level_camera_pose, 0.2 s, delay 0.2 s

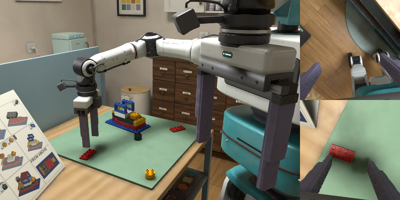R -211 447 870, 0 100 0, 16 0 99, 77. L 122 210 358, 0 100 0, -42 0 91, 128. Base. Camera 1354, 0 33 94, 100 0 0
R447612468500600500516500599077 L530552340500600500458500591128 B500500500

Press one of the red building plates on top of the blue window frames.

R445615462500600500534500594077
